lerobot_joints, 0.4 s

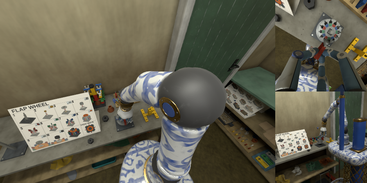R joints -28 1 -12 138 5 33 100, 367 101 150, 13 8 -99, 5 -100 -8, 8, tips 0 -16 146, 8 7 143, -7 7 144. Torso joints 582. Base. Camera 17 127 748, 67 -21 -72, -30 -96 0
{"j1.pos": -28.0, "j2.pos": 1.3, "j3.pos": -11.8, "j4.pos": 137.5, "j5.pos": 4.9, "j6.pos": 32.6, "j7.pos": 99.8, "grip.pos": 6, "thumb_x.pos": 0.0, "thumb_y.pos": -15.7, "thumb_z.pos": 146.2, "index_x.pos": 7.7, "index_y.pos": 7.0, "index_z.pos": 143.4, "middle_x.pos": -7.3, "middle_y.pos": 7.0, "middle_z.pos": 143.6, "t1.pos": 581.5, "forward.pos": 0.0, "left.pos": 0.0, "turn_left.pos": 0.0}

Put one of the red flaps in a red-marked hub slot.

{"j1.pos": -27.6, "j2.pos": 2.8, "j3.pos": -11.9, "j4.pos": 137.3, "j5.pos": 6.7, "j6.pos": 32.0, "j7.pos": 96.7, "grip.pos": 0, "thumb_x.pos": 0.0, "thumb_y.pos": -6.0, "thumb_z.pos": 141.5, "index_x.pos": 3.7, "index_y.pos": 2.8, "index_z.pos": 140.4, "middle_x.pos": -3.3, "middle_y.pos": 1.9, "middle_z.pos": 140.6, "t1.pos": 581.6, "forward.pos": 0.0, "left.pos": 0.0, "turn_left.pos": 0.0}
